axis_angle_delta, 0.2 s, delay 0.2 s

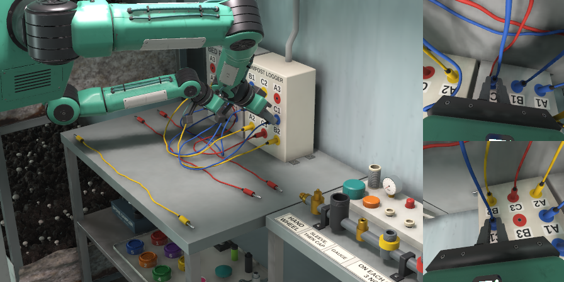R 742 -78 995, 70 1 -72, -1 100 0, 14. L 739 138 929, 71 2 -71, -2 100 0, 13. Base. Camera -375 -1595 1800, 47 78 -42, 85 -53 -3

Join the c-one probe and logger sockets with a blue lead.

right position: -0.1 0.0 0.1; rotation: 0.08 -1.00 0.00 0.4; gripper: 2.9
left position: -0.1 0.1 0.0; rotation: 0.06 1.00 0.01 0.1; gripper: 2.8
base: 0.0 0.0 0.0
